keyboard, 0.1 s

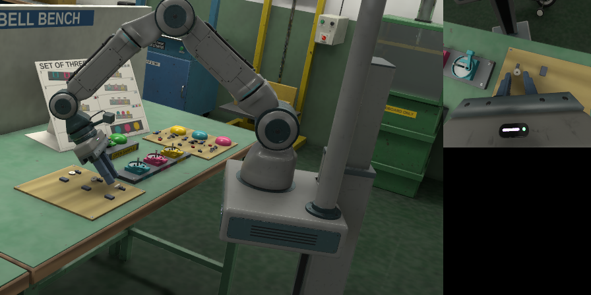R -207 563 1277, 59 80 -1, -8 5 -100, 26. Base. Camera 595, 5 32 94, 99 -15 0

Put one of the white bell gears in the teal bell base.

> d4 f3 w1
